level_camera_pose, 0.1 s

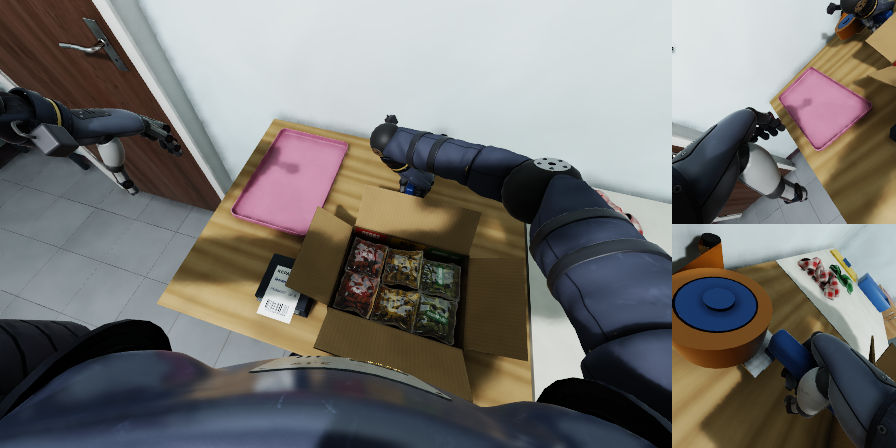R 217 615 462, 0 100 -1, 100 0 -7, 0, tips -8 25 121, 19 32 85, 6 30 82, -8 27 80, -19 29 76. L -324 361 323, 0 100 0, -45 0 -89, 86, tips 15 3 124, 21 -97 125, 4 -97 125, -13 -98 121, -27 -96 106. Base. Head 7 60. Camera 669, 0 87 50, 100 0 0
R554654365500600499600500493000t500500500i500500500m500500500r500500500l500500500 L419590331500600500455500411086t500500500i500500500m500500500r500500500l500500500 B500500500 E500500

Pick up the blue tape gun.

R553648367500600500598500479000t501508499i500499497m500498491r500497490l503499495 Lr500501500l499498500
